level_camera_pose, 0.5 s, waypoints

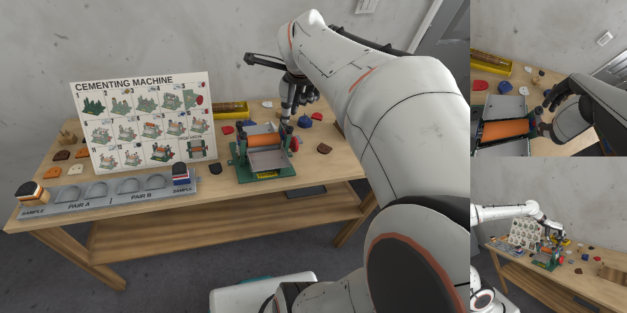R 165 398 575, 2 100 2, 39 -3 92, 36, tips 21 37 176, 34 95 178, 9 95 178, -14 57 93, -31 56 85. Base. Head -10 46. Camera 588, 0 72 70, 100 0 0
R541599394502600502539497592036t500500500i500500500m500500500r500500500l500500500 B500500500 E500500

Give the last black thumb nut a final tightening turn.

R542600391499600505483495598036t500499500 E501500
